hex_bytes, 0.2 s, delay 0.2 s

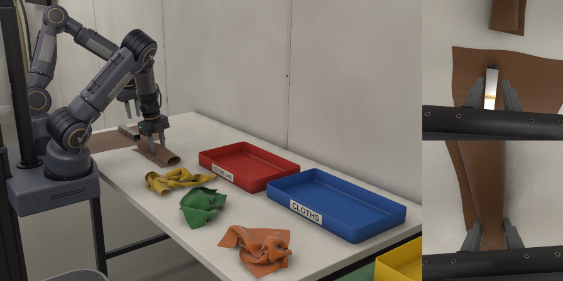R -221 666 1845, 12 99 8, 83 -14 55, 35. L -337 582 2029, 8 100 5, -83 10 -55, 30. Base. Camera 1504, -1 33 94, 100 2 0

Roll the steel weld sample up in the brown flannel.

7FD8057F86587FF7FCBD9800800800800800800B90800800800
